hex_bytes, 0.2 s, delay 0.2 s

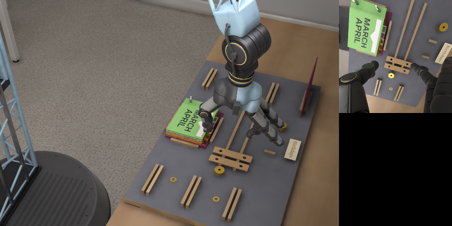R 149 892 922, -4 100 9, 99 6 -15, 86, tips 0 -58 176, 30 123 158, 0 52 178, -30 123 159. Camera 1002, -1 67 74, 100 1 0

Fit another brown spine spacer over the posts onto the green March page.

7C884C8967BA7B88EE7208008008008008087EC80081A7FA8008117F0
